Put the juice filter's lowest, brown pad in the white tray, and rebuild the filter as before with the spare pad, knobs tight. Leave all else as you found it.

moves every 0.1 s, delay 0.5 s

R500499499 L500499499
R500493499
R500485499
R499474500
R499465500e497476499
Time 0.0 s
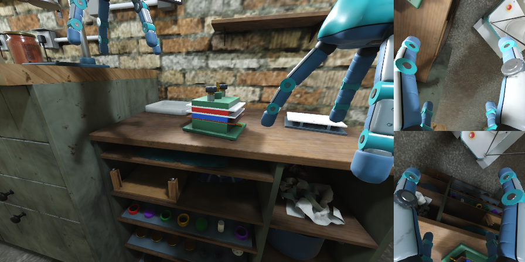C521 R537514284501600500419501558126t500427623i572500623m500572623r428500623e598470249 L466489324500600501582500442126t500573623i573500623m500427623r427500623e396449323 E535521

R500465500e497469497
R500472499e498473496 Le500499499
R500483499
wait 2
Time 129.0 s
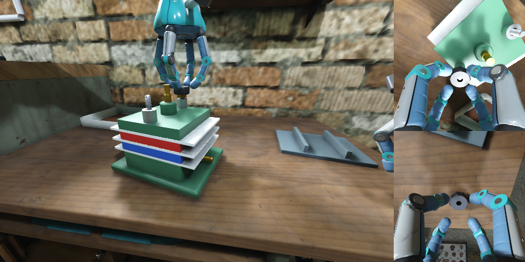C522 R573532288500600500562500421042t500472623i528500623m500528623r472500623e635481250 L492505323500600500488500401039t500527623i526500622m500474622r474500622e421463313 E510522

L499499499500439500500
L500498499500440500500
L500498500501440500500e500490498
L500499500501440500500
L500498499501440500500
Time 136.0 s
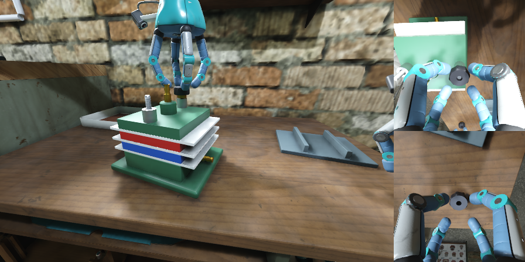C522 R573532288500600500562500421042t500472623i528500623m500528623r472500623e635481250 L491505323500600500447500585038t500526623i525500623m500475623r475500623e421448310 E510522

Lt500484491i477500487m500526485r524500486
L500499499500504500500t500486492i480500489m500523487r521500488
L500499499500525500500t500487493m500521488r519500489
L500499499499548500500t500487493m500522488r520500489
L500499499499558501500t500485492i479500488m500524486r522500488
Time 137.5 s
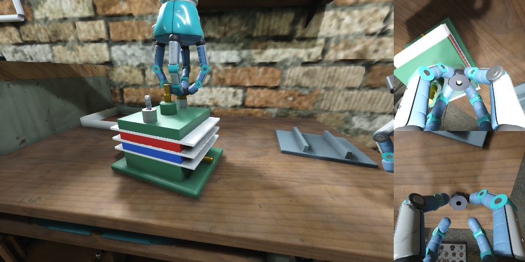C522 R573532288500600500562500421042t500472623i528500623m500528623r472500623e635481250 L491508323500600500537500593024t500518622i519500622m500481622r482500622e420455311 E510522

L500499498500561500500t500483491i476500486m500526484r524500486
L500499499499560500500t500481489i473500483m500529481r527500483
L500499498499560500500t500479487i470500480m500532478r530500480
L500499498500560500500t500478487i469500479m500533477r531500479
L500499498500560500500t500481489i472500482m500531480r528500482
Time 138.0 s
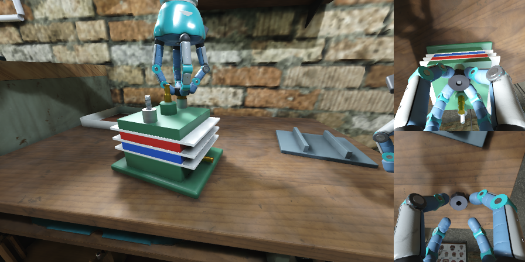C522 R573532288500600500562500421042t500472623i528500623m500528623r472500623e635481250 L491508323500600501600500507024t500518622i519500622m500481622r482500622e420458312 E510522

L500499498500560500500t500478486i469500478m500534476r531500478
L500499498499560500500
L500499498499561500500i469500479r531500479
L500499498500561500500t500483491i476500486m500527484r525500486
L500499498500561500500t500494497i491500496m500510496r509500496
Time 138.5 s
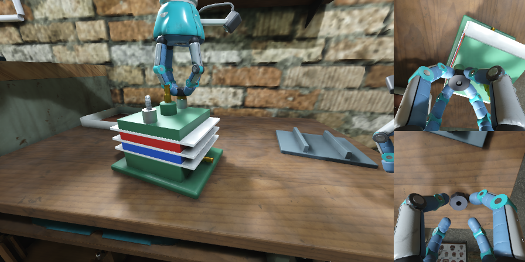C522 R573532288500600500562500421042t500472623i528500623m500528623r472500623e635481250 L491508323500600500549500413023t500518622i518500622m500481622r482500622e420462313 E510522

L501499498499553500500t500501500i501500500m500499500r499500500
L501496498499511500500t500502500i502500500m500498500r498500500e502497500
L500493498500466500500t500503500i503500500m500497500r498500500e500491499
L500491499501444500500t500503500i504500500m500497500r498500500e501490499
L500491499501439500500t500510501i510500501m500489500r491500500e501491499
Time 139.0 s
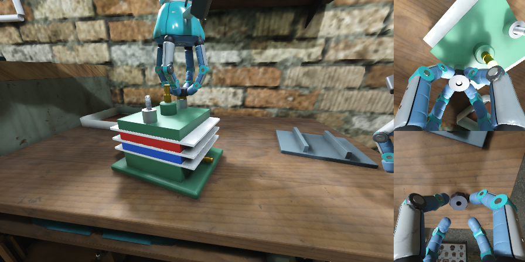C522 R573532288500600500562500421042t500472623i528500623m500528623r472500623e635481250 L491508323500600501443501418023t500518622i518500621m500481622r482500622e421465313 E510522

L500495500500439500500r490500500e501493499
L500497500500439500500t500501501i501500501m500499500r498500500e501493499
L499499499501440500500t500497500
L499499499501440500500i497500500r504500500
L500498500500439500500i499500500
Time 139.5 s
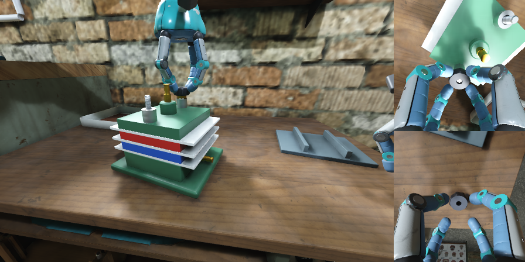C522 R573532288500600500562500421042t500472623i528500623m500528623r472500623e635481250 L491505323500600501466501406032t500523622i522500622m500477623r477500623e421461313 E510522

L500498500500439500500
L500498499501440500500e498492498
L499499499501440500500
L500499499501440500500
L500498499500440500500
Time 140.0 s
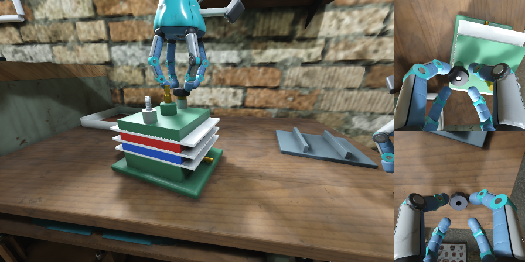C522 R573532288500600500562500421042t500472623i528500623m500528623r472500623e635481250 L491505323500600500570500429039t500526623i526500623m500474623r474500623e421459312 E510522

L500498499500440500500e501491498
L500498500501440500500
L499499499501440500500
L499499499501440500500
L500498499501440500500
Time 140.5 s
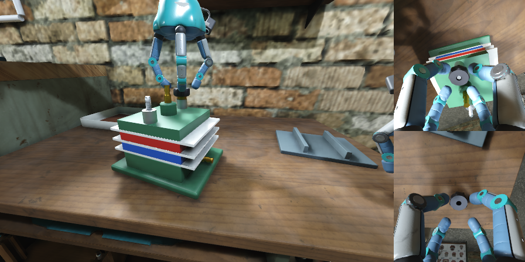C522 R573532288500600500562500421042t500472623i528500623m500528623r472500623e635481250 L492505323500600500594500533038t500526623i526500623m500474623r474500623e421455311 E510522

L500499499500440500500e501490497
L500501499500440499500
L500503500501439500500t500496500i496500500m500504500r503500500
L500504500501439500500m500505500r504500500
L500505499500444500500t500495500i495500500m500505500r504500500
